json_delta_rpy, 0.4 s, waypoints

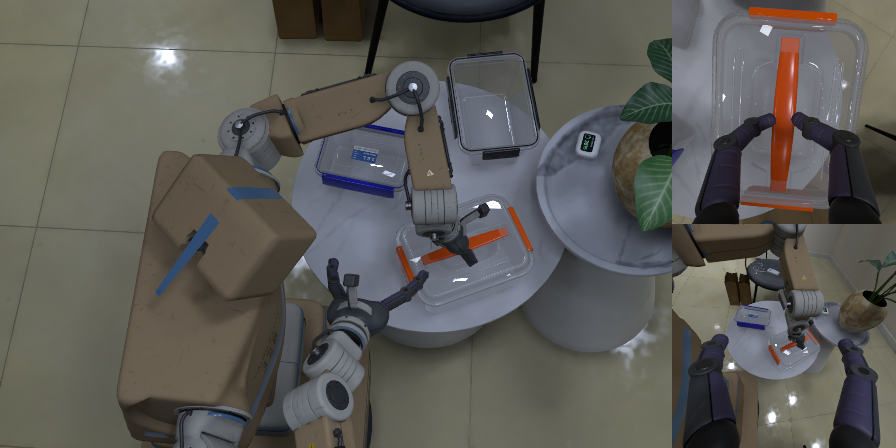R 295 46 492, 19 85 -50, 98 -14 14, 126, tips 0 -74 146, 0 74 147. L 447 256 130, 28 18 -94, 52 -85 -1, 17, tips 0 17 144, 0 -17 145. Camera 368 -532 1945, -9 41 -91, 99 8 -6

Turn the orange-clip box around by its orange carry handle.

{"left": {"position": {"x": 3.1, "y": -4.6, "z": 0.0}, "rotation": {"roll": 0.1, "pitch": -0.2, "yaw": 11.9}, "grip": 0.02, "thumb": {"thumb_x": 0.0, "thumb_y": -19.5, "thumb_z": -9.4}, "index": {"index_x": 0.0, "index_y": 30.2, "index_z": -15.8}}}
